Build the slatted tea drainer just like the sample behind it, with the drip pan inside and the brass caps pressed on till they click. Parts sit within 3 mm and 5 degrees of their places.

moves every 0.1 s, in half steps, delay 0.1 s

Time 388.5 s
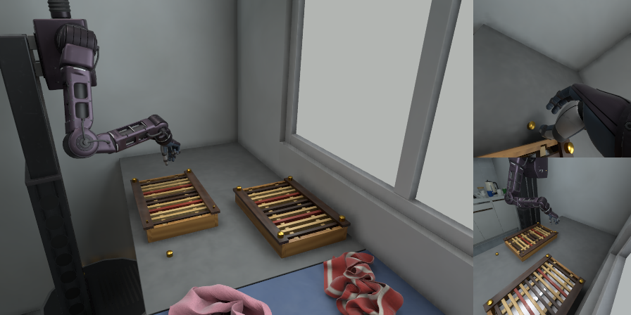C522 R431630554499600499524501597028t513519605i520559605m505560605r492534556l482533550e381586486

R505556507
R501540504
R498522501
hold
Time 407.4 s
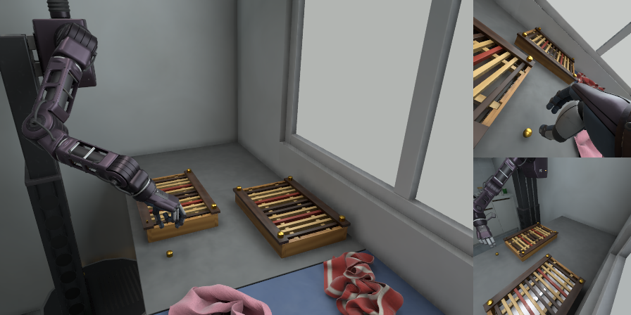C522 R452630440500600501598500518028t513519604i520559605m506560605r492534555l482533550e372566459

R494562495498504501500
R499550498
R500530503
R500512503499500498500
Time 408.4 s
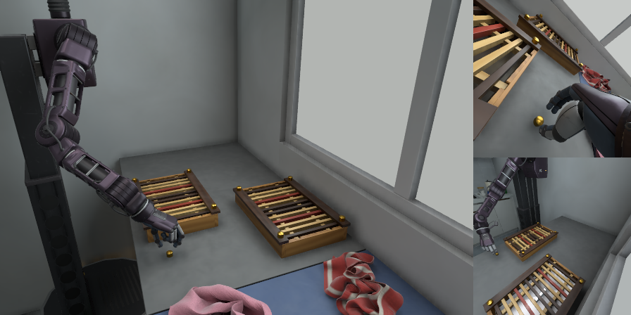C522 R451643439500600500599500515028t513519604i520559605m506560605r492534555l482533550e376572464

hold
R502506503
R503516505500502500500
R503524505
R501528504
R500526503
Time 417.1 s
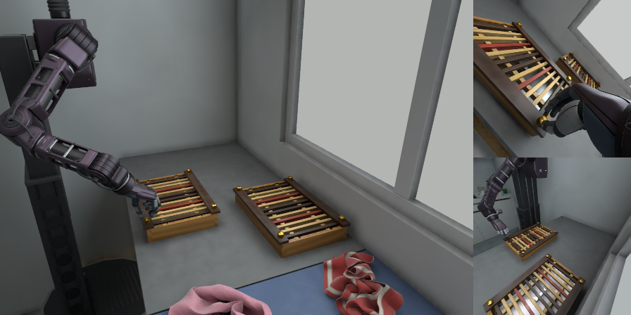C522 R432631458500600500586500551011t513527605i520552605m506551606r492534555l482533550e354565462

Rt500505500i500495500m500494500
Rt500505500i500495500m500494500
Rt500505500i500494500
Rt500503499i499498499m500498499
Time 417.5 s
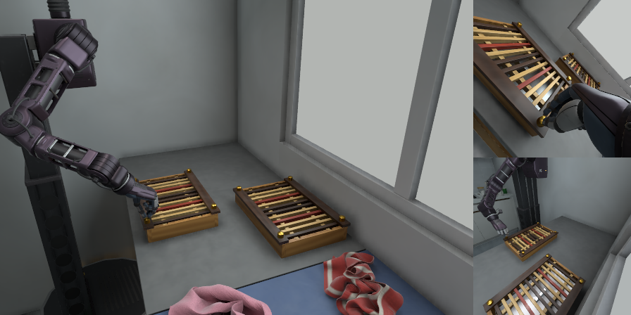C522 R432631458500600500586500551000t513533605i520546606m506544606r492534555l482533550e354565462

Rt500508497i499495498m499495498r500500499l500500499
R501500502t501514495i498494497m499493496r500500497l500500498
R501502502t501512496i499494498m499494497l501500498
R501506502t500504499i500498500m500498499l501500498
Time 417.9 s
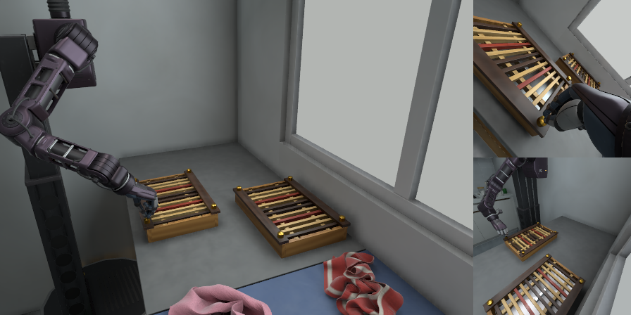C522 R432631458500600500586500551000t513537604i520543605m505541605r492534554l482533549e354565462

R500508503r500500498l501500498
R500512503r500500498l500500498
R500518503t500506498i499497499m500497499r500501498l500501499
R500518503500500500500t501512496i498494498m499494497l500501499
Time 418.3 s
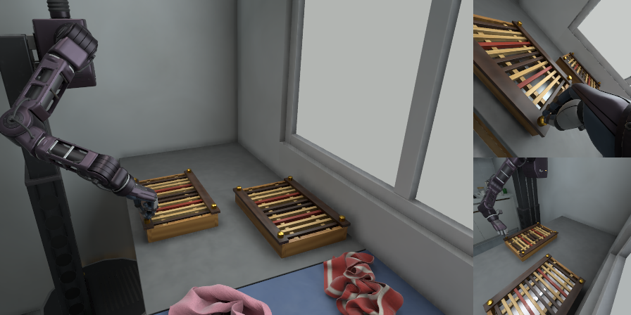C522 R432632458500600500586500551000t513536604i521543606m505542605r492534551l482533546e354565462

R500518503t501515494i497493497m499493496r499501498l500501498
hold
Rt501513495i498494497m500495497r500500498
Rt501513494m499494497r500501498l500501499
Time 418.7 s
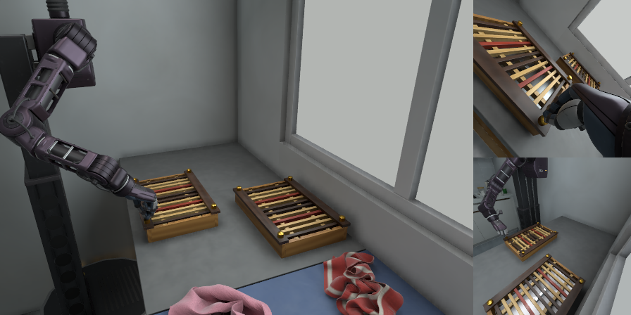C522 R432632458500600500586500551000t513537604i519543605m505540604r491535549l482534545e355565462

R502520503t501514494i499493497l500501499
R502528503l500501499
R502532503m500495497r500501499l500500499
Rl500500499
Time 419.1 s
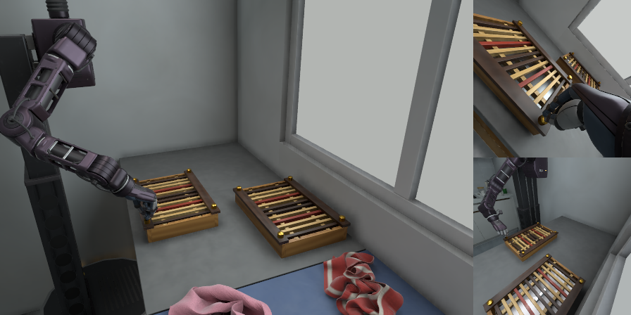C522 R432633458501600500586500551000t513539603i520543605m504539604r492536548l482535544e355566462

Rt501512495
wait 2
R503514505t501509497i498495498m500498499
R505498504t500498500i499502500m501507501r500500502l501498502
R505492504t500486501i500511500m501515502r500497505l500499504
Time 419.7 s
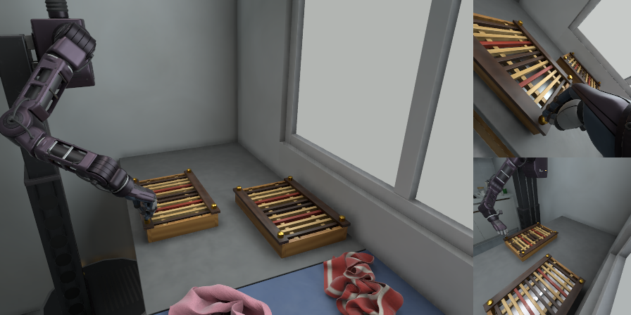C522 R432633458500600499586500551000t513539603i520543605m504539604r492536547l482535543e355566462

R501490504t499483501i500514500m501518502r500498505l500499504
R493492505i500511500m500513501l500499503
R492496503i500507500m500507500l500500501
R497504500r500500502l500500501
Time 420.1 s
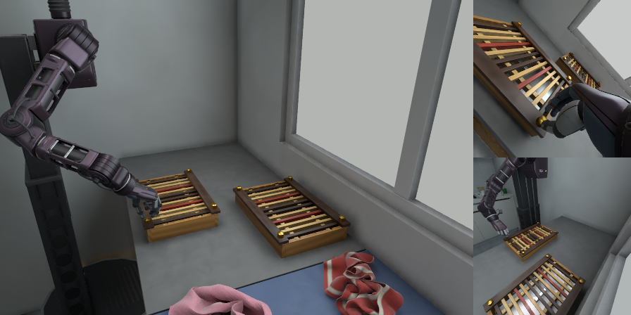C522 R432631458500600500586500551018t513524605i520555605m505555606r492534552l482533547e354565462

R503510500l501500501
R502514503
R501516504r500500502l500500501
R500512503l500500501
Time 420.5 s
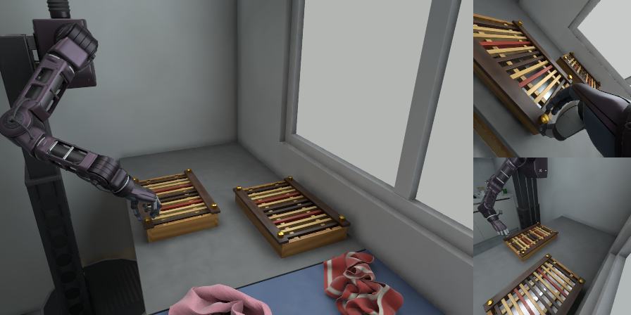C522 R432633458500600500586500551024t512521605i520558605m505558605r492534554l482533548e354565463

R500508503l500500501
Rl500500501
hold
Rl500500501
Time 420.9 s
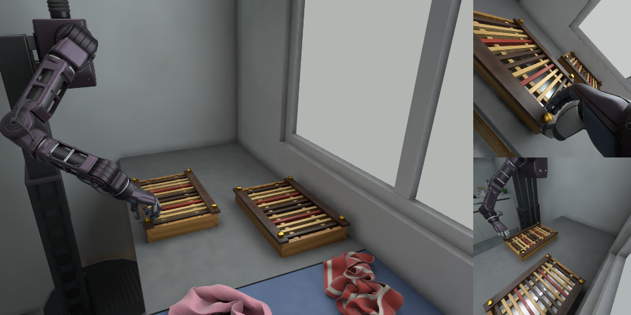C522 R432635458500600500586500551024t512521605i520558605m505558605r492534555l482533549e355566463

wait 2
Rt500506500i500495500m500495500
R501500502
Ri500495500m500495500
Rt500505500i500495500m500495500
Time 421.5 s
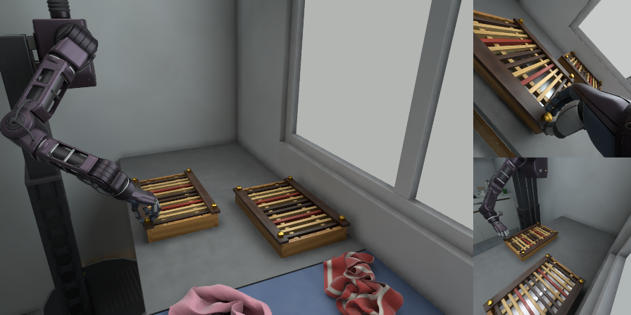C522 R432635458500600500586500551015t512525605i520554605m505554605r492534555l482533550e355566463

Rt500501500i500495500m500495500
Rt500502500i500498500m500499500
Rt500504498i499499499m500499499r500500499l501500499
Rr500500498
Rl500500498
